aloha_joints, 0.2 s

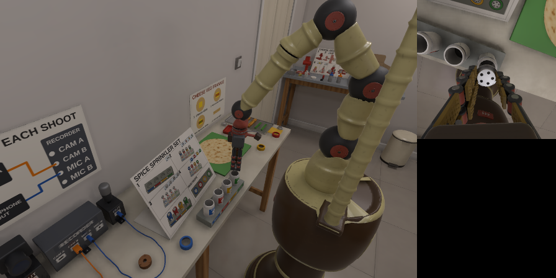R joints -11 -6 36 119 0 30 -12, 397 70 1016, 0 0 -100, 38 -92 0, 31. Torso joints 305. Base. Camera 50 836 1695, 46 -70 -55, -83 -56 1
[-0.187, -0.107, 0.635, 2.085, -0.003, 0.521, -0.204, 0.24, 0.305, 0.000, 0.000, 0.000]

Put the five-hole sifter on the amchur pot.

[-0.186, -0.086, 0.651, 2.076, -0.004, 0.494, -0.204, 0.00, 0.305, 0.000, 0.000, 0.000]
